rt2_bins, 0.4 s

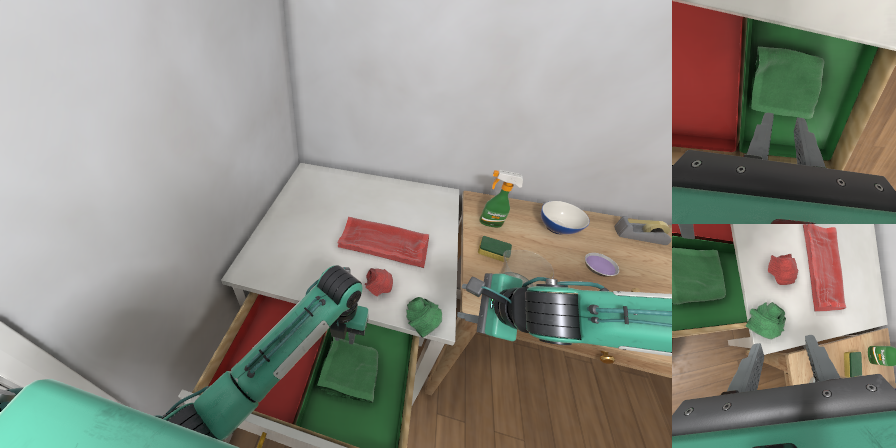R 565 -145 998, 50 38 -78, 84 -1 54, 50. L 496 104 834, 0 -7 -100, -1 -100 7, 26. Base. Head 16 44. Camera 134 21 1586, 69 20 -70, 28 -96 0

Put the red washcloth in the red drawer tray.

0 128 128 128 128 128 128 139 128 137 134 127 128 128 195 128 128 128 128 128
